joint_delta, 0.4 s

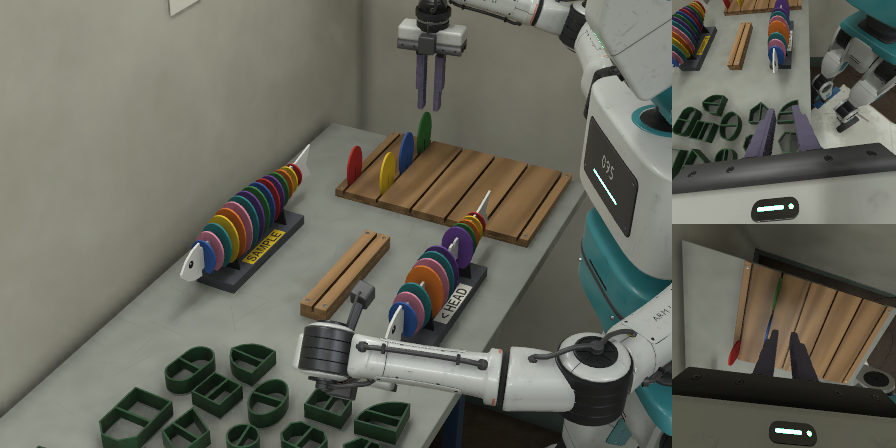R joints 97 103 -83 88 -91 105 -77, 277 -637 1015, 0 2 -100, -89 46 1, 20. L joints 87 38 -85 57 131 -95 -93, 522 171 1013, -29 -64 -71, -91 41 0, 30. Torso joints 379. Base. Camera 707 1312 2007, -10 -83 -54, -99 12 0

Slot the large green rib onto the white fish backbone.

R461475481346482437440500 L500500500500500500500500 B500500500
